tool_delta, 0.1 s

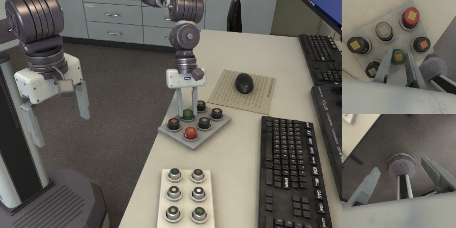R -224 401 514, 0 100 0, -61 0 -79, 104. L 50 550 751, 6 91 -41, -99 0 -13, 31. Camera 579, 0 59 81, 100 0 0

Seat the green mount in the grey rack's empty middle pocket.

R500500500 L500500501500500500510
